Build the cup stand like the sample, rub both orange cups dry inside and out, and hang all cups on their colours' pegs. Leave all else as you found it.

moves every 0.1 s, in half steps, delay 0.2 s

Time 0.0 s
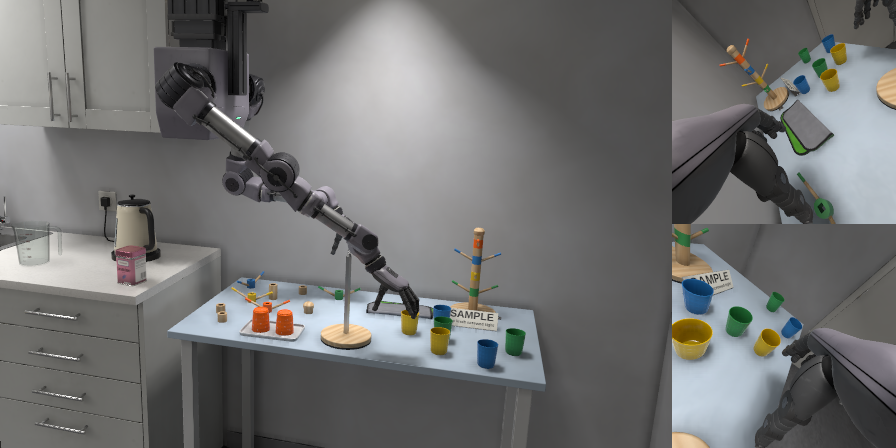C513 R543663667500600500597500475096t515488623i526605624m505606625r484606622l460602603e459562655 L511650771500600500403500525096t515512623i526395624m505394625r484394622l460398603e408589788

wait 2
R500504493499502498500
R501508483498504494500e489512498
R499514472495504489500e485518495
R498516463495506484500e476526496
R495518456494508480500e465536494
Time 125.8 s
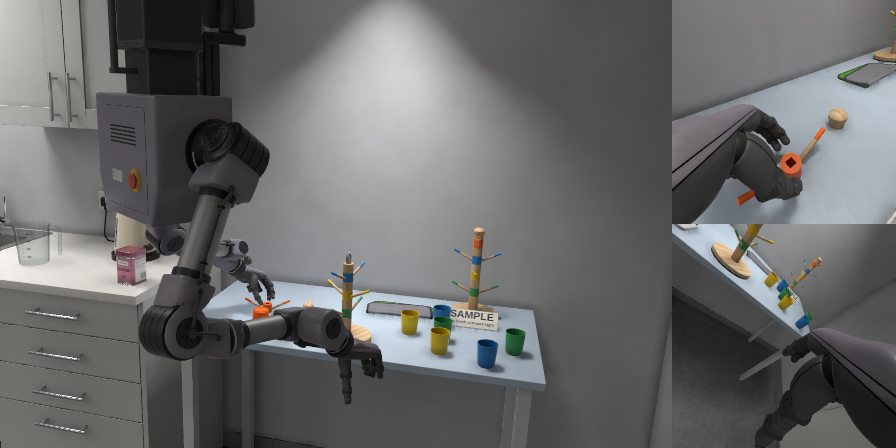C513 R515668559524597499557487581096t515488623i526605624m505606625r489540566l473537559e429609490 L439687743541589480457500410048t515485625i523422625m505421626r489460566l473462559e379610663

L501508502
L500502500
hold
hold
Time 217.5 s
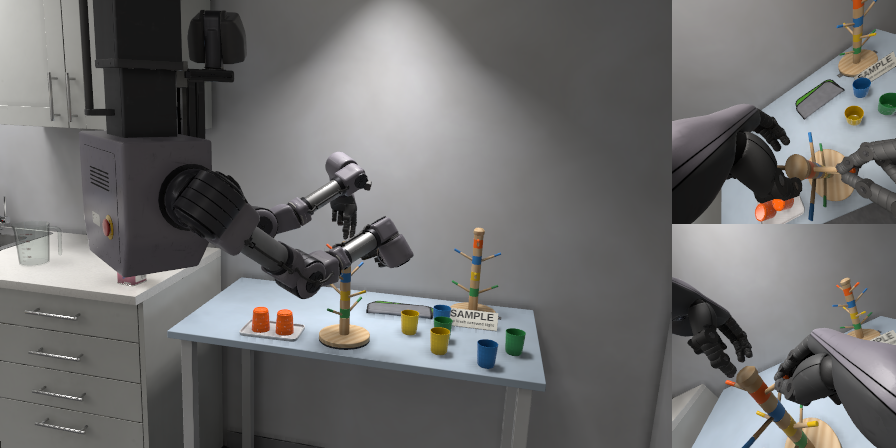C513 R519624675431543558562494578000t516546623i521555626m505548623r488543556l472540551e478607571 L507614690496598480482479404048t515485624i523422625m505422625r489460566l473463559e446594629

L497524495
L498516497
L499510498
hold
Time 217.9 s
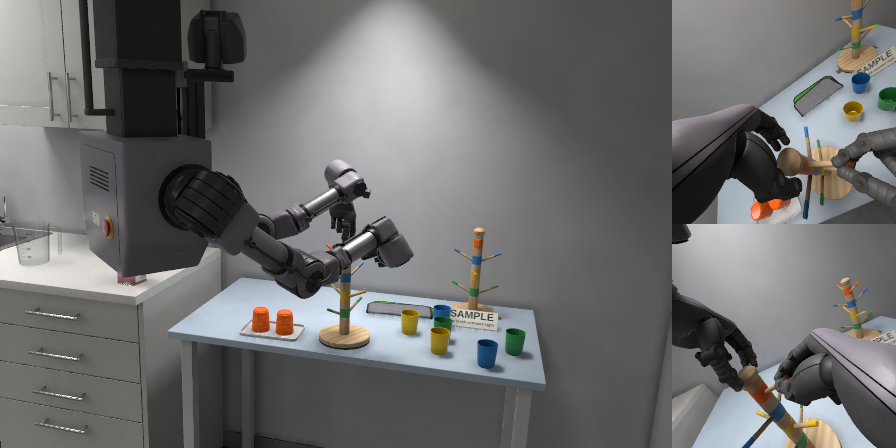C513 R519624675431543558562494578000t516546623i521555626m505548623r488543556l472540551e478607571 L506619688497598480482479404048t515485624i523422625m505422625r489460566l473463559e445597628

hold
hold
L501500497t500497500i500503500m500503500
L502500496t500495500i500505500m500505500
hold
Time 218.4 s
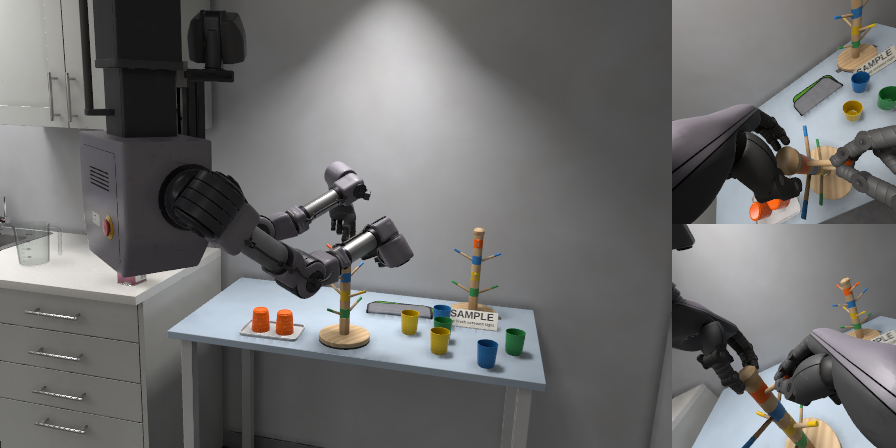C513 R519624675431543558562494578000t516546623i521555626m505548623r488543556l472540551e478607571 L507619688497598480482479404047t515484624i523422625m505422625r489460566l473463559e445598628

Lt500496500i500504500m500505500
Lt500496500i500504500m500505500
Lt500496500i500504500m500499500
Lt500496500i500499500m500499500
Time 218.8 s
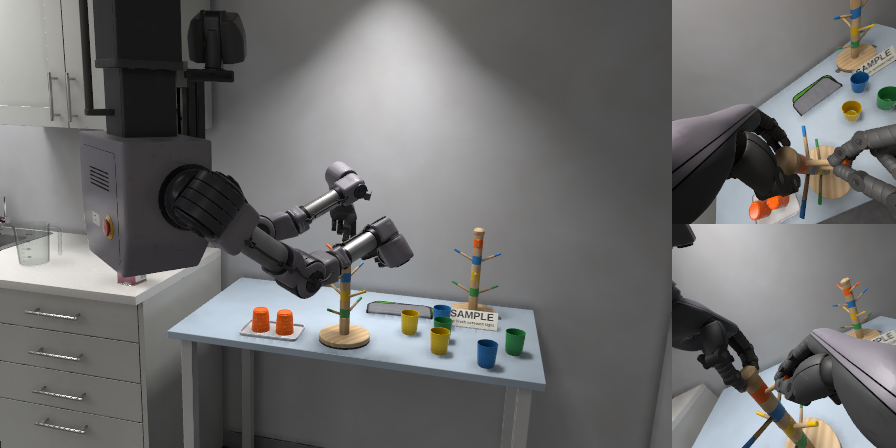C513 R519624675431543558562494578000t516546623i521555625m505548623r488543556l472540551e478607571 L507619688497598480482479404037t515479624i523427625m505427625r489460566l473463559e445598627

Lt501500500i500501500m500501500
L500500500500510500500t501488497i499507498m500508498r500500498l500500499
L500500500500518500500t502475493i499515497m500515496r500500497l500500497
L500500500500524500500t502471490i499515496m500516494
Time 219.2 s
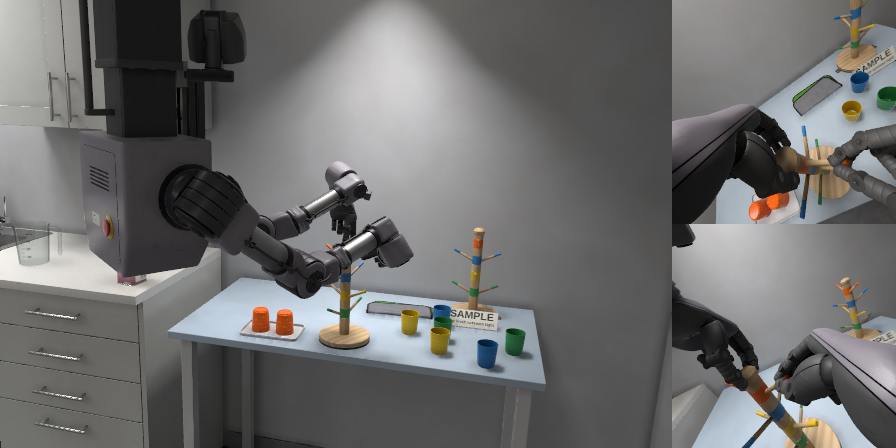C513 R519624675431543558562494578000t516546623i521555626m505548623r488543556l472540551e478607571 L507619688496598480480479404034t515477624i523428625m505427626r489460566l473463559e445598627

L500500500500524500500t502476492i499513497m500513495r500500497
L500500500500524500500t502473491i499514497m500515495r500500497l500500498
L500500500500524500500t502470489i499516496m500516494l500500498
L500500500500526500500t501468488i499517495m500517494r500500497l500500498
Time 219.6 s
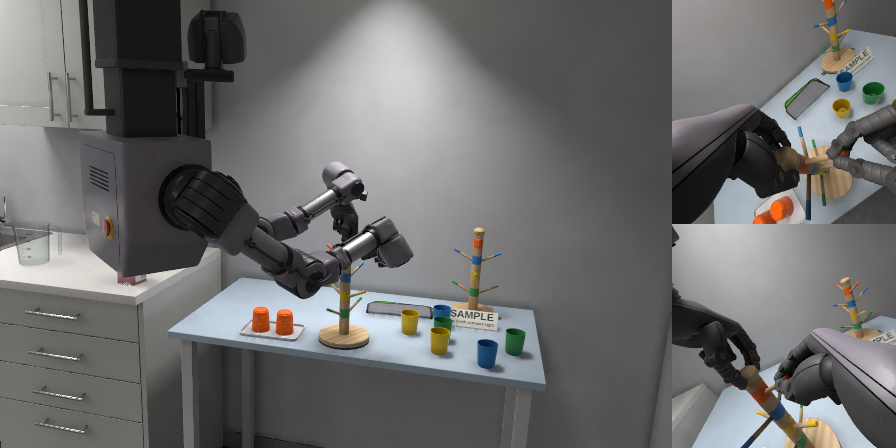C513 R519624675431543558562495578000t516546623i521555625m505547623r488543556l472540551e478607571 L507619688493598481464480409031t516475624i523429625m505429625r489460562l473463556e444599628

L500500500498526501500l500500498
L500500500498524501500r500499497l500499498
L500500500500524500500l500499498
L500500500500524500500
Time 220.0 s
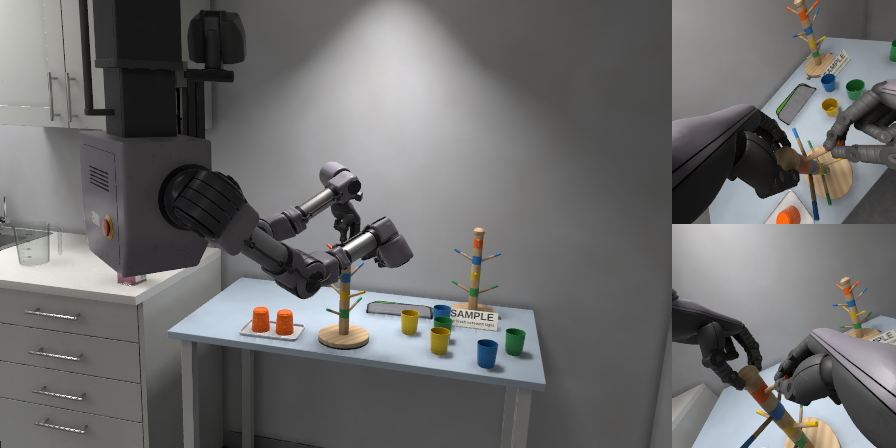C513 R519624675431543558562495578000t516546623i521555625m505547623r488543556l472540551e478607571 L507619688489598482449479417031t516475624i523430625m505429625r489460559l473462554e443600629

L502500499500526500500r500499498l500499498
L502498499498526501500
L502498499497524499500
L500498500499524498500i499516496r500498499l500499499
